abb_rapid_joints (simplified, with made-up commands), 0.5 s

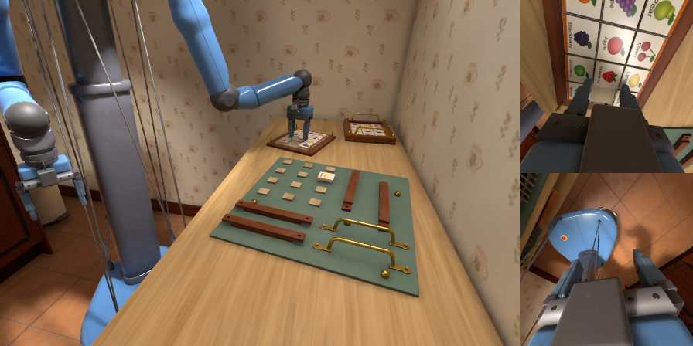R joints -4 -47 136 0 -90 4, 159 -210 836, 0 0 -100, 0 -100 0, 94. L joints 79 13 91 0 -103 29, 166 640 843, 0 0 -100, 95 30 0, 53. Torso joints 711. Base. Camera 945 -206 1233, -69 57 -44, 63 77 0
T_ROB_R: MoveAbsJ [-4.0,-46.6,136.3,0.0,-89.7,3.9], v10, fine, tool0;
T_ROB_R: g_MoveTo 94.0;
T_ROB_L: MoveAbsJ [78.6,12.5,90.9,0.1,-103.3,28.8], v10, fine, tool0;
T_ROB_L: g_MoveTo 53.3;
Set_torso [710.6];
Set_base [0.0,0.0,0.0];

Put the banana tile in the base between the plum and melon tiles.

T_ROB_L: MoveAbsJ [77.1,9.0,93.8,0.1,-102.8,30.4], v60, fine, tool0;
T_ROB_L: g_MoveTo 30.3;
Set_base [0.0,-0.1,0.0];
